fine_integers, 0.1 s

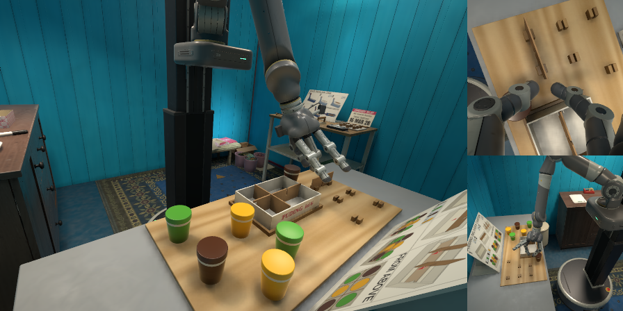R 569 36 107, 28 36 -89, 89 -43 10, 16, tips 0 -21 176, 30 124 157, 0 18 178, -30 124 157. Base. Camera 880 -559 341, -70 63 -34, 65 76 8
56857,3575,10680,-24510,-15754,-6538,1575,0,-2064,17586,3034,12443,15728,0,1840,17829,-3034,12449,15692,0,0,0

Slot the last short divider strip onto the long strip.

57177,5912,10469,-23224,-17681,-5785,1608,0,-2083,17623,3034,12451,15744,0,1862,17834,-3034,12425,15716,17,-1,0
